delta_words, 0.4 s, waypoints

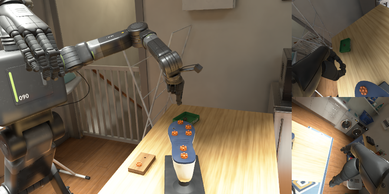R -230 121 527, 0 100 0, 78 0 -62, 96, tips 15 -12 123, 21 106 124, 4 106 125, -13 107 122, -28 104 102. L 119 411 1013, 0 100 -1, -26 -1 -97, 7, tips 16 -32 124, 15 -63 125, 6 -45 63, -10 -43 56, -22 -41 51. Base. Camera 1480, -2 35 94, 100 6 0

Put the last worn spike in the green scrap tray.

R right 0t500500500 L right 35 down 5 away 111 cw 23 close 7t500488497i501511497m500499501r500501501l501500501 B500500500
